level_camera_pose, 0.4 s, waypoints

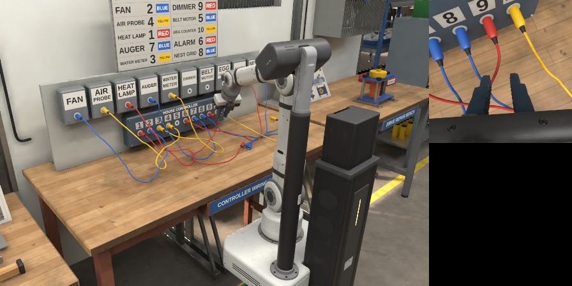R 36 547 1561, -21 85 49, 92 0 39, 25. Base. Camera 661, 0 40 92, 100 -1 0
R509637640479585549592500539025 B500500500

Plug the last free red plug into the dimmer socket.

R517641622502590543600500495025
